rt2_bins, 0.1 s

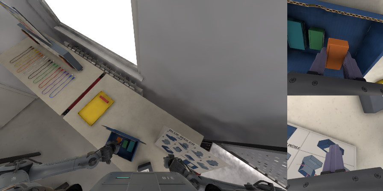R 39 -177 156, 0 0 -100, 0 100 0, 0. L 139 216 76, 22 -9 -97, 36 93 0, 38. Base. Head 0 69. Camera 216 0 967, 36 0 -93, 0 -100 0

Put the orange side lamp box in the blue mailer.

0 128 128 128 128 128 128 254 128 128 118 128 128 128 178 128 128 128 128 128
